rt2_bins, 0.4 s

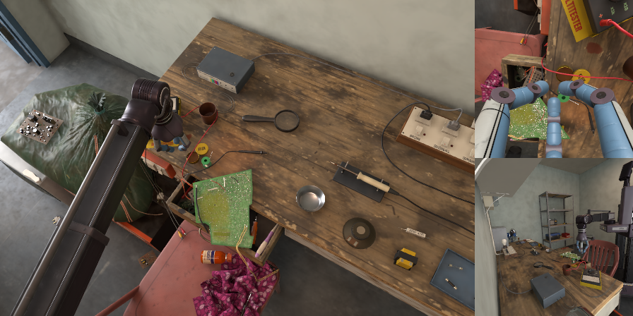R 486 760 114, 0 0 -100, 93 37 0, 16, tips 0 -16 146, 13 8 146, -13 8 146. Camera 631 169 1059, 2 47 -88, 97 -22 -10

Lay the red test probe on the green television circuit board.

0 128 128 128 128 128 118 225 128 128 128 128 128 128 128 128 128
